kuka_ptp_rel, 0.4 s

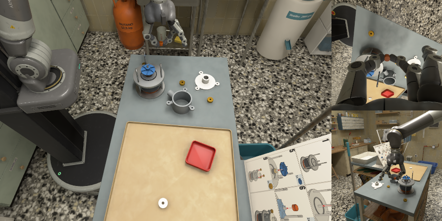R joints 0 12 10 104 -24 76 -18, 539 70 1019, -1 -1 -100, 99 11 -1, 9, tips 0 -17 174, 30 100 174, 0 16 177, -30 95 176. Torso joints 676. Camera 476 -603 1563, 6 53 -85, 99 -14 -2

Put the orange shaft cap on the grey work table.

PTP_REL {A1 -1.74, A2 7.42, A3 -0.07, A4 4.40, A5 2.75, A6 -14.22, A7 7.99}
GRIP(0.0)
